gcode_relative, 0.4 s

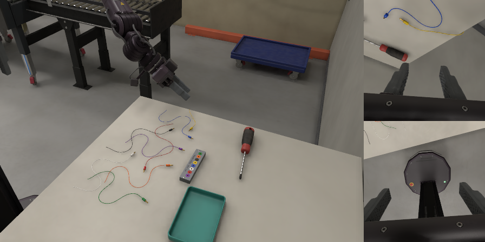R 307 11 316, 0 0 -100, 0 -100 0, 110. L 498 491 98, 71 26 -66, -51 83 -22, 49. Camera 918 -193 624, -42 66 -63, 84 55 2

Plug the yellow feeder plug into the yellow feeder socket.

T2 G91 G1 X6.6 Y-4.1 Z-9.7 A-16.6 B-5.2 C24.1 S36.0
